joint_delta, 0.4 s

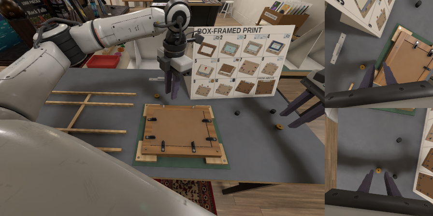R joints 102 38 -104 72 -79 87 -82, 566 -276 61, 0 0 -100, 91 41 0, 40. L joints 91 35 -80 94 -88 100 29, 481 160 83, -1 0 -100, -51 -86 1, 30. Torso joints 306. Base. Camera 139 34 421, 58 28 -77, 44 -90 0

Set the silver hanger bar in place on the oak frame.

R500500500499500500500500 L506493494285464496006500 B500500500
